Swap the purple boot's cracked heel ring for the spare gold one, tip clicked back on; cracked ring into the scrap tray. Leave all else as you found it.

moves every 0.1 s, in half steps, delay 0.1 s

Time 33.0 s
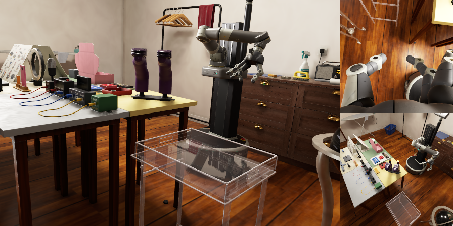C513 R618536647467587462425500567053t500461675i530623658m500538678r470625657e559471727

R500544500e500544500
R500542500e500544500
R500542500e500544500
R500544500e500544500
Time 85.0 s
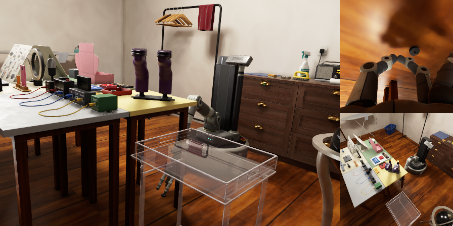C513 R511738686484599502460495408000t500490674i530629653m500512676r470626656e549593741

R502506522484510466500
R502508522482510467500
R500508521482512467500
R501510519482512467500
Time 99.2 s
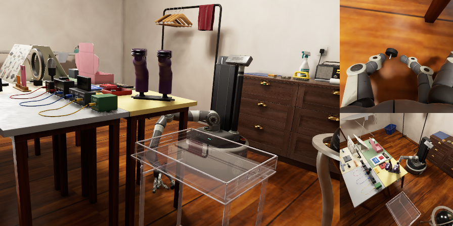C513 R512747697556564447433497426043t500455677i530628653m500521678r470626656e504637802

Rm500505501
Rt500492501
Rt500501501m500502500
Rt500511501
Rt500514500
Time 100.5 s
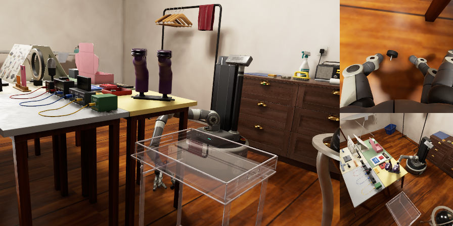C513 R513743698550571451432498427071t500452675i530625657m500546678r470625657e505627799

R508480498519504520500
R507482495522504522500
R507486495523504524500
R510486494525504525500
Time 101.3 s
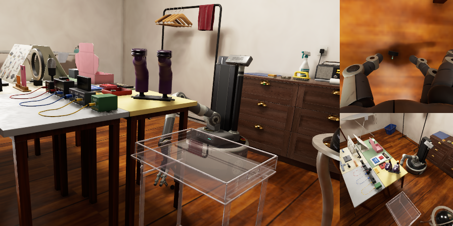C513 R516736697516597480428498431071t500451675i530625657m500546678r470625657e530591765

R508496493528506527500
R508498493529506525500
R510500494529504525500
R510504494529504525500
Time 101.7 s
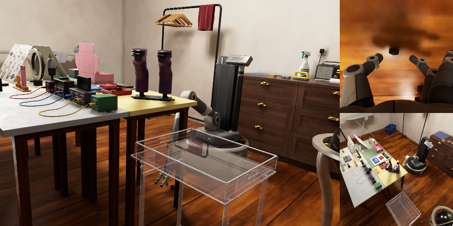C513 R517736696497600499425497434071t500451675i530625657m500546678r470625657e548587746

R510504494531504526500
R509506496531504526500
R510506494531504526500
R510506494531506526500
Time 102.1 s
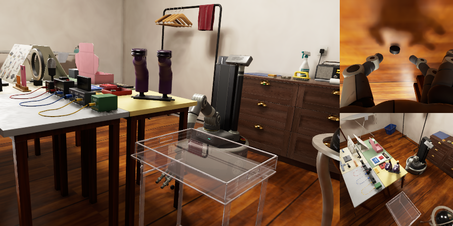C513 R518736695481596518424497436071t500451675i530625657m500546678r470625657e562591734

R510506494531506526500
R509508496532504525500
R506510497531504522500
R506508497526504519500
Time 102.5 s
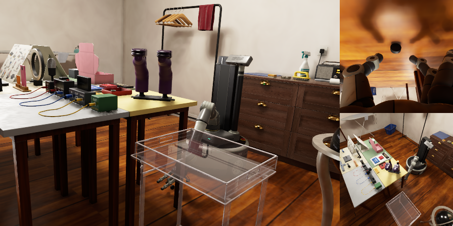C513 R520737695464583542421497439071t500451675i530625657m500546678r470625657e579607720

R505506498519502515500
R503504499513502509500
hold
hold
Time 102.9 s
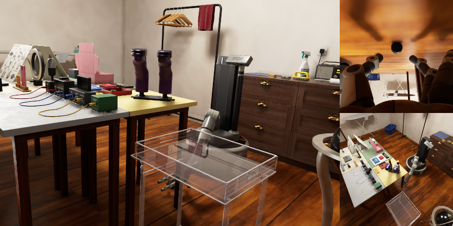C513 R521738694458573553420497440071t500451675i530625657m500546678r470625657e583615717

hold
R500506500500498500500t500503501m500496500
R500514500t500512501m500488500
R500520500t500508501m500493500
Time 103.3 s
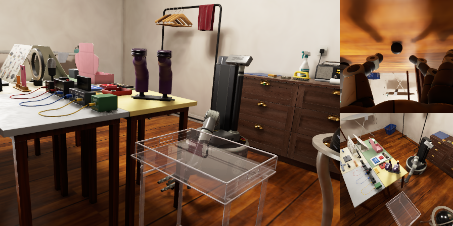C513 R521739694457573553420497439066t500454676i530625657m500543678r470625657e583616716

R500520500499500502500t500510498i500498501m500486497r500497503
R500522500t500503500i500500499m500497500r500499500
R500522500t500509498i500499500m500487497r500498501
R500516500t500521495i500495504m500471491r500497503
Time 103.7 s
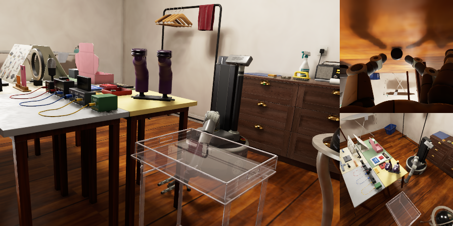C513 R521744694456573553420496440048t500462675i530623658m500534677r470623659e583619716

R500512500t500504499i500501500m500494499r500503497
R500508500t500496501i500502499m500509503
R500508500m500517505
Rt500493502
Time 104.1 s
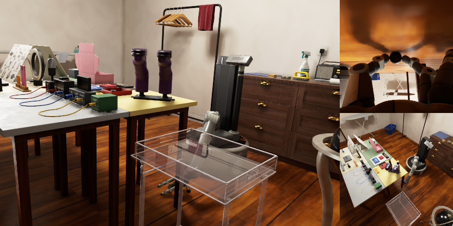C513 R521746694456573553420496440037t500467675i530624657m500528677r470623658e583621715

Rt500497501m500504501
Ri500501499
Rm500498499
Rt500504500m500494499
R502500501t500512500m500487499
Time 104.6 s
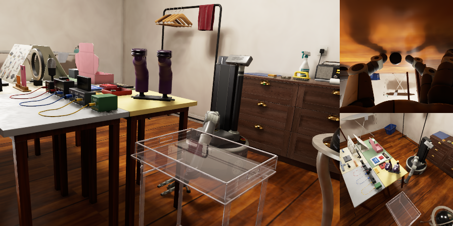C513 R521746694456573553420496440048t500463676i530623658m500535678r470624657e583622715

R503500504t500512500m500488500
Rt500504499i500501499m500495499
Rt500514495i500498501m500479492r500495504
Rt500525489i500495504m500461481r500493506
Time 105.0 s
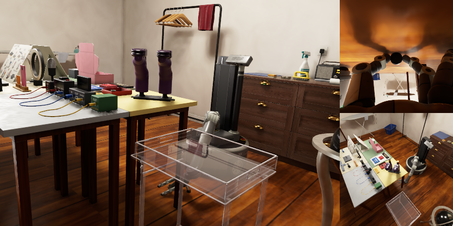C513 R521746695456573553420496439029t500472675i530622659m500524677r470624658e583622715

Rt500534484i500493506m500451472r500492506
Ri500494505m500453473r500492506
R500496500t500533485i500495504m500453473r500492506
R500484500497502498500i500494504r500492505
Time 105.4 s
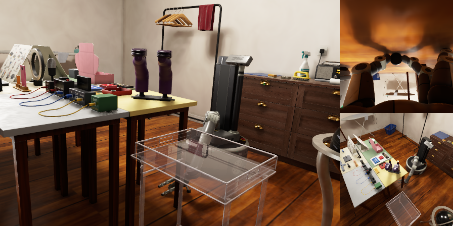C513 R521746695456573553420496440026t500474674i530615666m500523677r470615664e583622715

R500466500492506493500r500492505
R497444501487510491500i500497502r500492505
R497428501482514488500r500492505
R500416500478518486500r500492504
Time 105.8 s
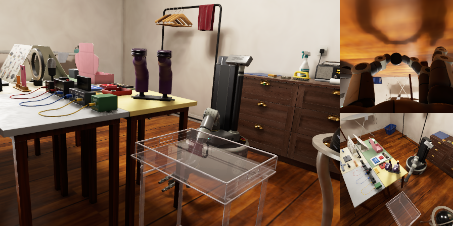C513 R521737695463579549417496444026t500474674i530605672m500523677r470606670e581613718

R502412501476522485500r500491504
R503414499474522485500r500492504
R503416499471522486500
R503418499471522486500
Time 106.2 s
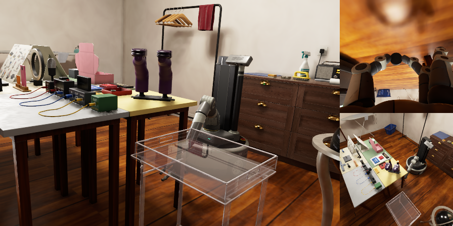C513 R522716694480592535408495460026t500474674i530606672m500523677r470595676e573586733

R503420499472524489500
R505422498472522489500
R507422499471522491500
R506424501470522492500
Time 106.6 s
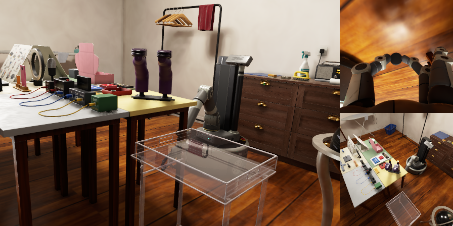C513 R523699694492598516403496477026t500474674i530606672m500523677r470594676e571570748

R507426499472522493500
R507426499471522495500
R507428499470522497500
R507428499470522497500
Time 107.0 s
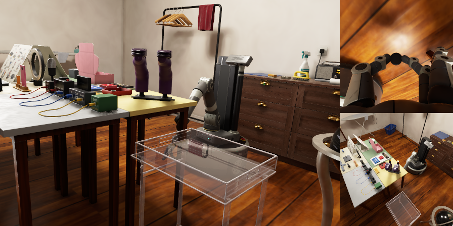C513 R525683693496600494400496495026t500474674i530606672m500523677r470594676e574558764

R509428500469520499500
R509428500470520501500
R506430501470522501500
R507430499470522504500
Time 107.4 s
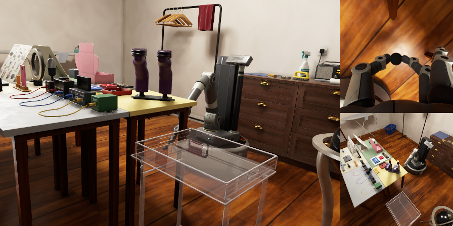C513 R527669692493596474401496510026t500474674i530606672m500523677r470594676e579551776

R506430501470522504500
R508430502469520506500
R508430502471520507500
R507428499472522510500
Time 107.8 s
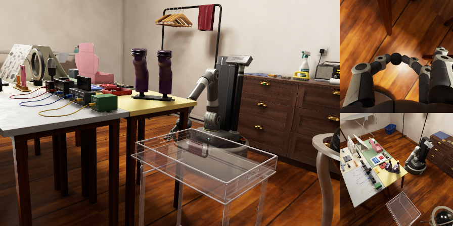C513 R528651692482586452404496529026t500474674i530606672m500523677r470594676e591544795

R507430499472522510500
R506434501474520511500
R504440500475518512500
R503452499481514510500
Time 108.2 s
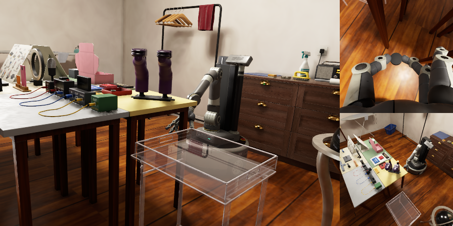C513 R529636692467573440410497544026t500474674i530606672m500523677r470594676e600543808

R502468501487510507500
R502484501
hold
R500500500500500500500
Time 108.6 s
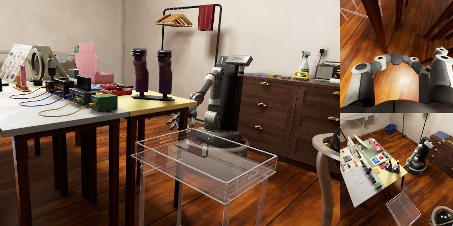C513 R529632692462568437413497549026t500474674i530606672m500523677r470594676e603543811

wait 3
R500496500
R500490500e503492499
R500484500e501482498
R500478500e499476497
R500472500e498470499
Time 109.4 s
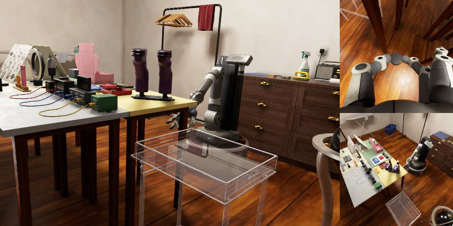C513 R529629692462568437413497549026t500474674i530606672m500523677r470594676e604539811

R500466500e500464500
R500460500e500460500
R500456500e502460501
R500448500e503460504
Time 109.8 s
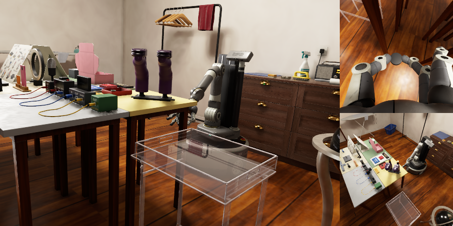C513 R529621692462568437413497549026t500474674i530606672m500523677r470594676e604531811

R500452500e503460504
R500456500e502460501
R500462500e500460500
R500460500e500460500
